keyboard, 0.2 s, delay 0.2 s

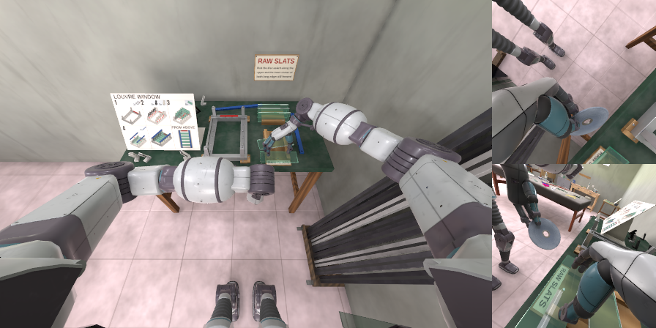R 174 679 575, 0 98 -20, -99 -2 -10, 90, tips 24 1 153, 34 112 155, 11 110 152. L 60 652 365, 25 58 78, 18 -82 55, 0, tips 21 -48 152, 33 -66 154, 9 -66 154. Base. Head 0 54. Camera 728, 0 81 58, 100 0 0

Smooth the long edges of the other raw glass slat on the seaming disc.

R> x15 thumb -1 1 0 middle -1 1 1 L> d35 r9 w18 i2 q2 l2
